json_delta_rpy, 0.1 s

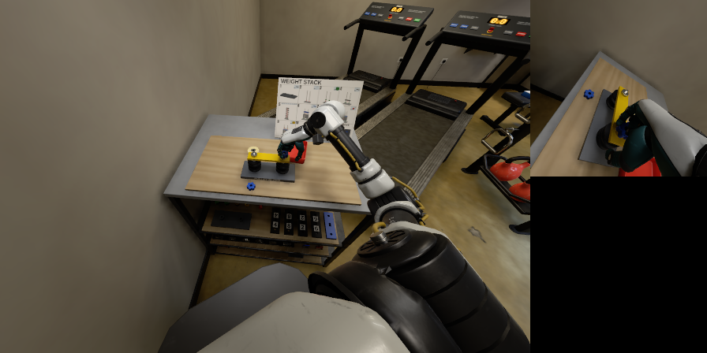R 466 -368 1023, 0 0 -100, 73 69 0, 29, tips 15 16 124, 17 76 126, 7 43 74, -10 40 66, -21 39 59. Base. Head -28 49. Camera 61 -42 1506, 57 -31 -76, -47 -88 0

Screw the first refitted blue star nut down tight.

{"arm": {"position": {"x": 5.3, "y": -4.3, "z": -0.4}, "rotation": {"roll": -0.3, "pitch": 0.2, "yaw": 1.1}, "grip": 0.34, "index": {"index_x": -0.3, "index_y": 2.3, "index_z": 0.5}}}
